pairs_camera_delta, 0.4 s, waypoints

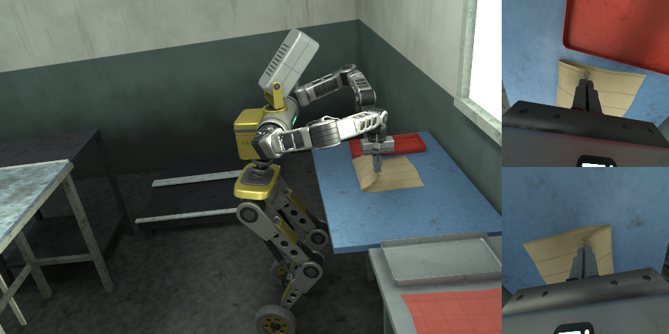R 474 7 1611, 15 88 46, -99 11 11, 2. L 488 -91 1792, 14 88 45, 99 -10 -11, 2. Base. Camera 897, -15 -88 -46

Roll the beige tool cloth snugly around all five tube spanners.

R: position x=+21 y=+46 z=+22 rotation rx=-0.1 ry=+0.2 rz=-0.3 grip=-2 | L: position x=+22 y=+46 z=+23 rotation rx=+0.0 ry=+0.1 rz=-0.3 grip=-2
